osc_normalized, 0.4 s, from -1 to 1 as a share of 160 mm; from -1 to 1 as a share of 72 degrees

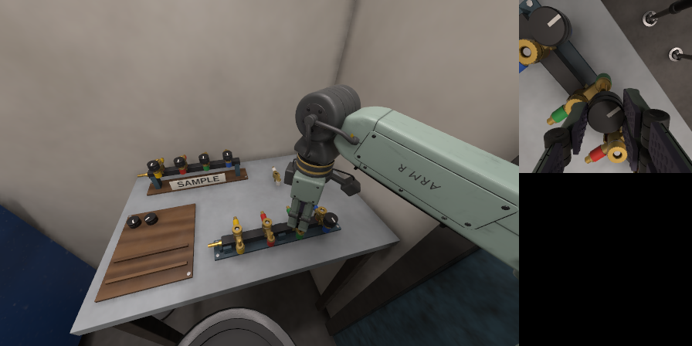R 446 -193 127, 1 1 -100, -75 66 0, 31. Base. Camera 237 -26 467, 73 -23 -64, -30 -95 0

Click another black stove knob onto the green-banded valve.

[-0.032, -0.055, -0.037, -0.001, 0.002, -0.018, 0.60, 0.000, 0.000, 0.000]
